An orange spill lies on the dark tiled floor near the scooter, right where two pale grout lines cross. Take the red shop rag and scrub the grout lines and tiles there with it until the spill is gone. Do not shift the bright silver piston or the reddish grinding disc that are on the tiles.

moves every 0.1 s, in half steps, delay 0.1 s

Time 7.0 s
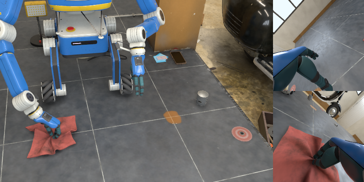C539 R419760484500600500597500477001t515534625i521550626m504550625e361661541 L511705515500600500476500597096t515512623i521394624m504394625e531671616

hold
hold
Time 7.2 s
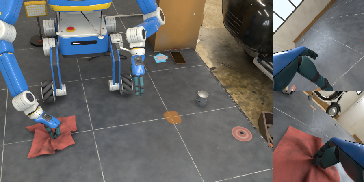C539 R419760484500600500597500477000t515535625i522550626m503548624e361661541 L511705515500600500476500597096t515512623i521394624m504394625e531671616

R502478501m503489494
R508454502
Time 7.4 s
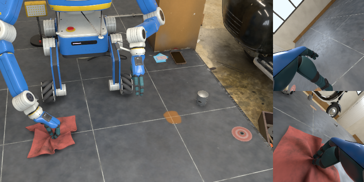C539 R419760484500600500597500477000t515535625i522550626m502547624e361661541 L511705515500600500476500597096t515512623i521394624m504394625e531671616

R524430505t505540479
R543416513i496473485
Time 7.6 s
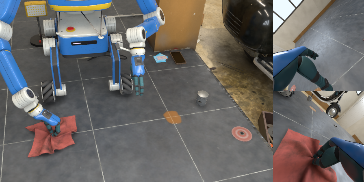C539 R420754485500600500597500477000t515535625i522550626m503547624e357659540 L511705515500600500476500597096t515512623i521394624m504394625e531671616

R559414516
R571420520
